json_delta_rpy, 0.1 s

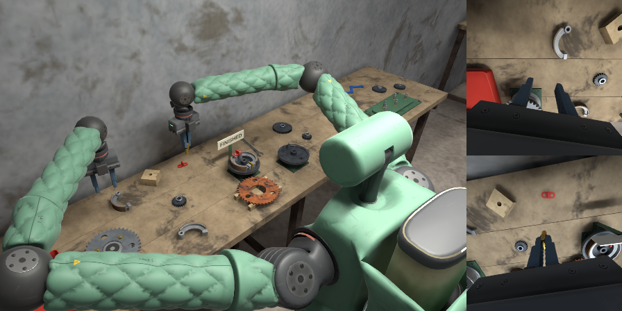R 755 114 986, 0 0 -100, 16 -99 0, 6. L 695 450 991, -1 0 -100, -15 -99 0, 44. Camera -269 660 1777, 64 -48 -59, -60 -80 0

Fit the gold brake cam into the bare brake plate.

{"right": {"position": {"x": -10.8, "y": -20.9, "z": 1.2}, "rotation": {"roll": 0.2, "pitch": -0.4, "yaw": -0.3}, "grip": 0.00}, "left": {"position": {"x": 14.8, "y": -6.0, "z": -15.7}, "rotation": {"roll": -0.1, "pitch": 0.0, "yaw": -1.3}}}
